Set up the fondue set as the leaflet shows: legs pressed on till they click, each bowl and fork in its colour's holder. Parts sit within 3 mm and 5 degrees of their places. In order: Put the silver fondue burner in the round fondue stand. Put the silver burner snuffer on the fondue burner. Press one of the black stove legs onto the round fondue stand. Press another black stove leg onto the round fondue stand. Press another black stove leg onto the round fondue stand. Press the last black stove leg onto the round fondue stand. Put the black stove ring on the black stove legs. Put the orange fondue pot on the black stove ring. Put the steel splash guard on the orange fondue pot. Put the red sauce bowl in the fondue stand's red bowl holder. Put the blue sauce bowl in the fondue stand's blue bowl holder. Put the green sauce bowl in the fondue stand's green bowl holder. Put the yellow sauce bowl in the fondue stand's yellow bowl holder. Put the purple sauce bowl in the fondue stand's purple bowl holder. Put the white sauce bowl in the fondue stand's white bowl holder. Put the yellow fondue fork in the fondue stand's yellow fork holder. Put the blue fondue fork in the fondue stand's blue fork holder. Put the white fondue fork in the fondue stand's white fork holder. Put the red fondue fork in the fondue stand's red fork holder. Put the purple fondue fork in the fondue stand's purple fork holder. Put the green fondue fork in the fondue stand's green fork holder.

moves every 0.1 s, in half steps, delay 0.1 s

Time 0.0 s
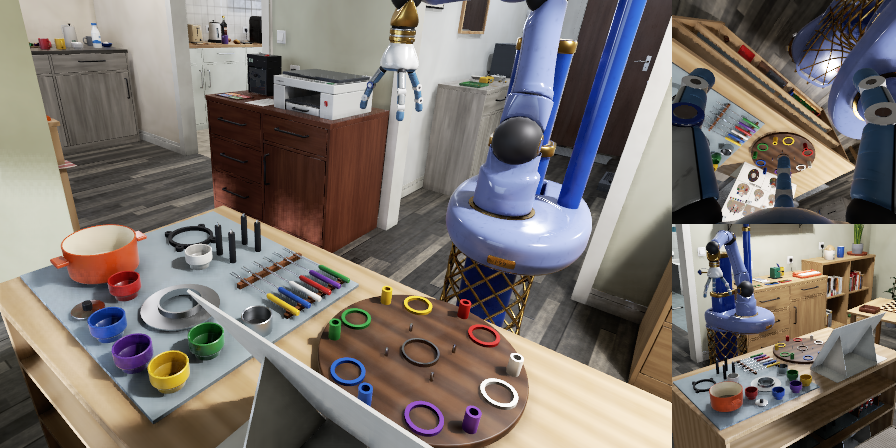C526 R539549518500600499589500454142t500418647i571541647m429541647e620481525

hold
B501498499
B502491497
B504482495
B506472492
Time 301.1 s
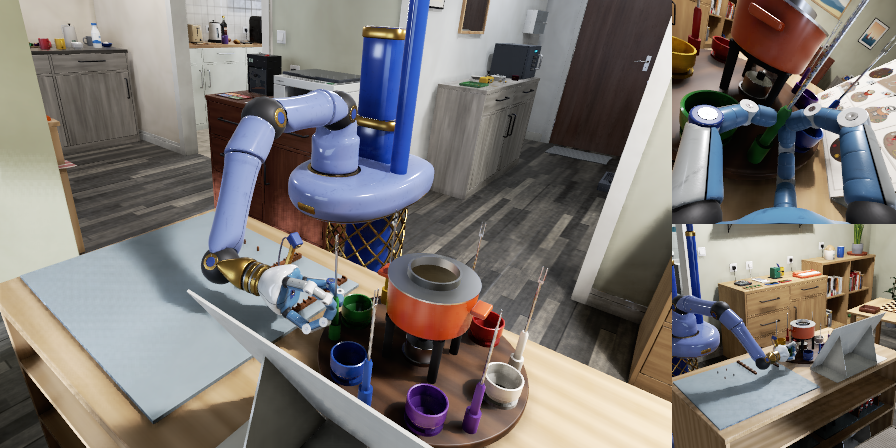C526 R506611398589503455455501411006t500484632i508506630m496506631e464552482

Rt500496501i510504503m485505502
Rt500496501i510504503m486505503
Rt500498501i505502502m493503502
Ri501501500m499501500
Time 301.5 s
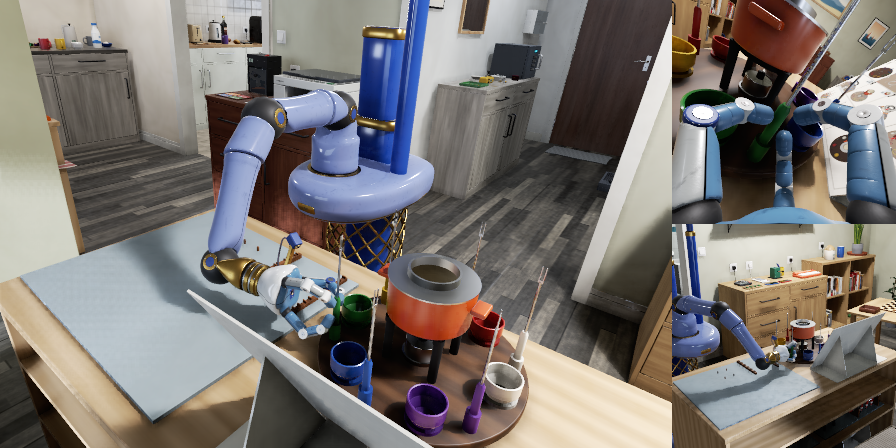C526 R506611398589503455455501411026t500479633i518510633m482510633e464553482

R493498505t500501500
R485498509
R476498513m501499500
R472500514
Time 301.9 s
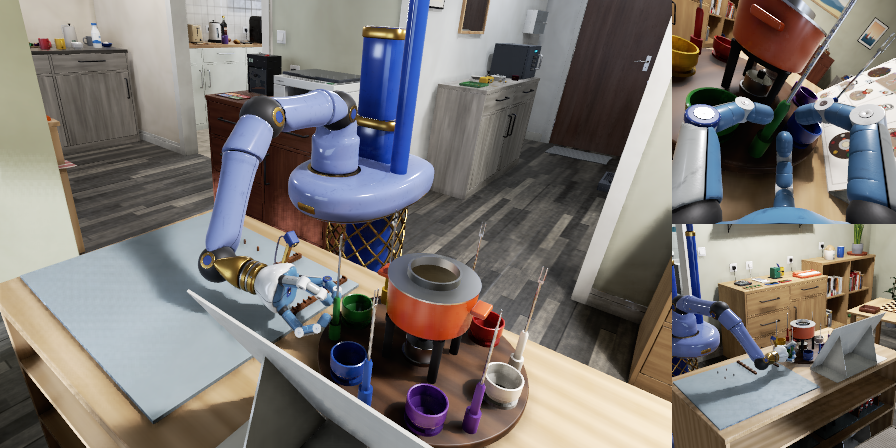C526 R503611400589503455455501411026t500480633i518511632m482511632e463552483

R454496523
R433490534
R428482537
R435476531
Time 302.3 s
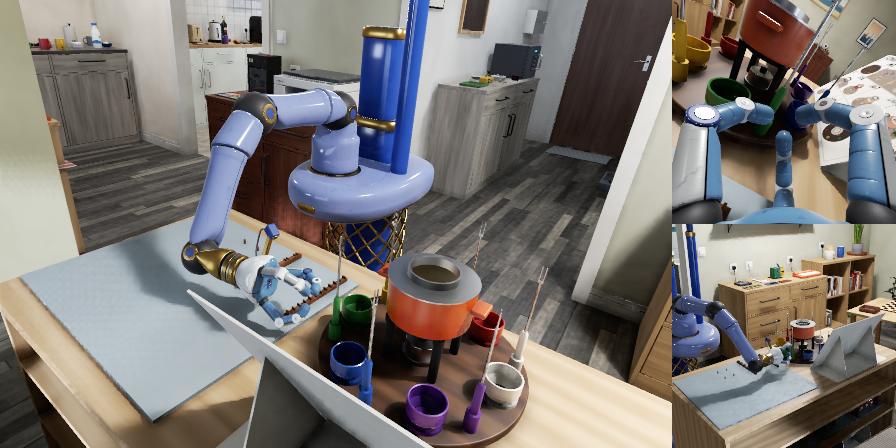C526 R491609406589503455455501411025t500480633i518511632m482510633e457550487

R448468525e483478516
R458462523e488474513
R467456517
R472452514
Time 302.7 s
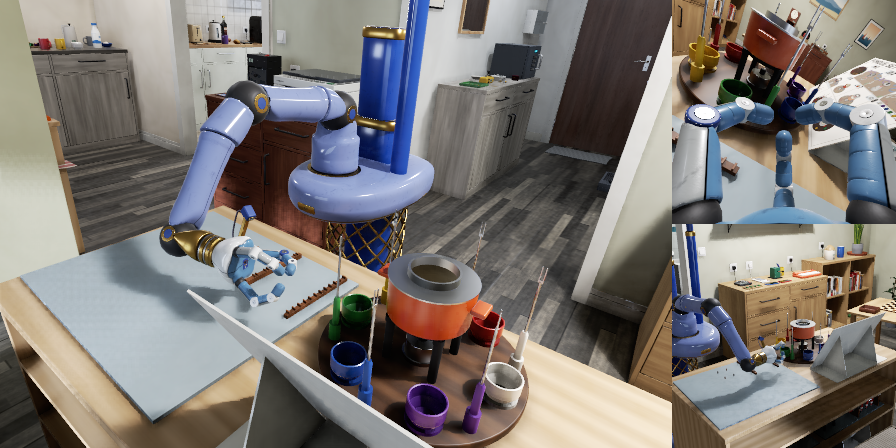C526 R483603410589503455455501411025t500480633i518511632m482510633e454546490

R480450510
R487448507
R493452504
R496458501
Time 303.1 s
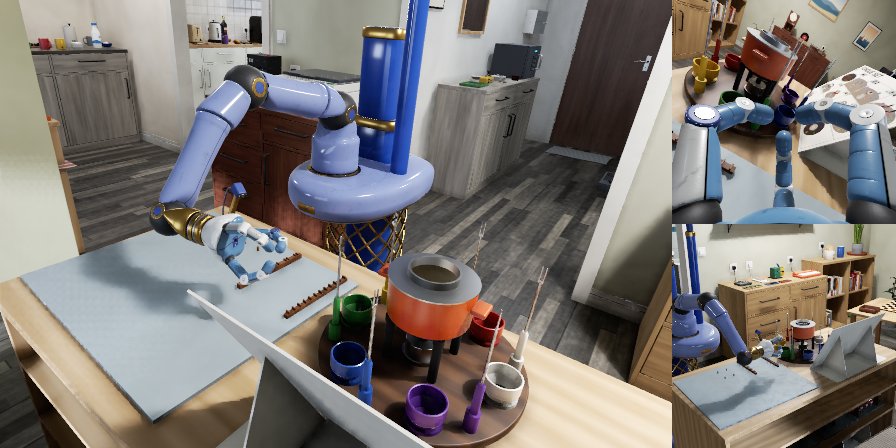C526 R479593412589503455455501411025t500480633i518511632m482510633e453538493

R498472500
R500488500
hold
hold
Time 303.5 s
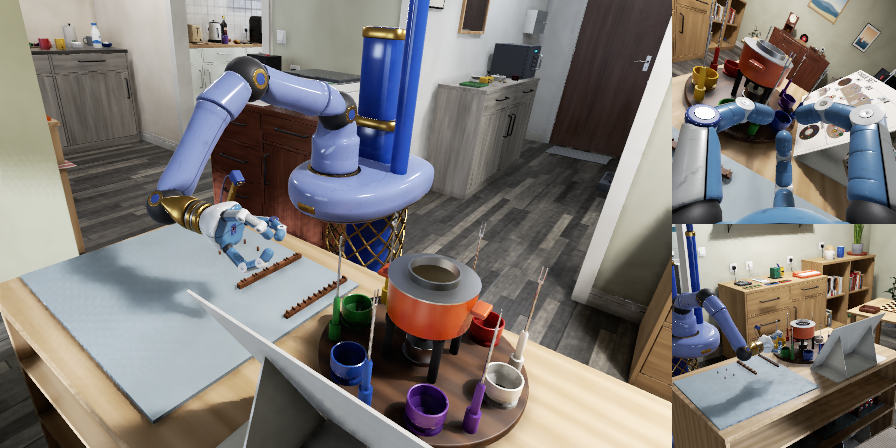C526 R478588412589503455455501411025t500480633i518511632m482510633e453534494

hold
hold
hold
hold
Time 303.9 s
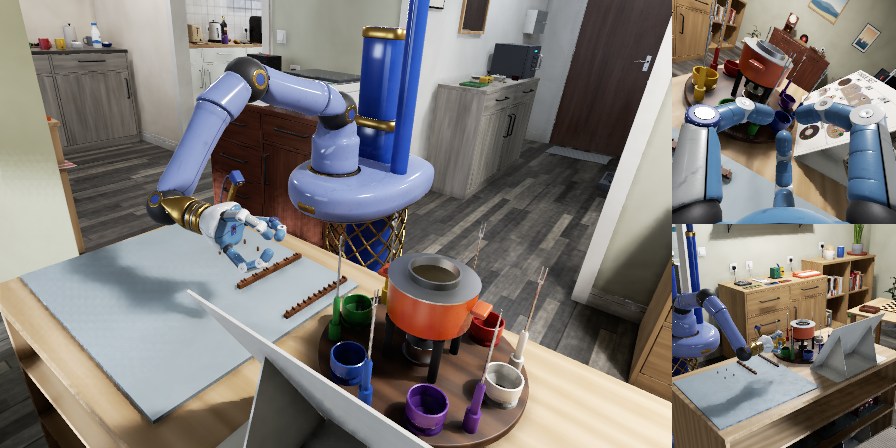C526 R478588412589503455455501411025t500480633i518511632m482510633e453534494

hold
hold
hold
hold
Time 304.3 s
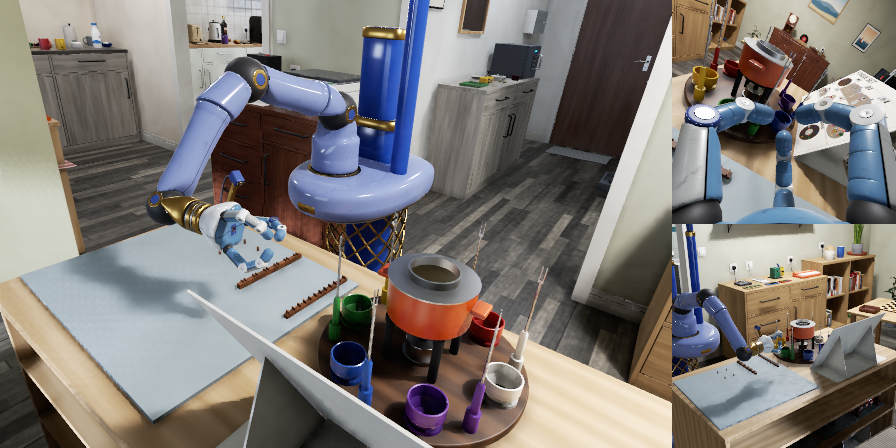C526 R478588412589503455455501411025t500480633i518511632m482510633e453534494

done
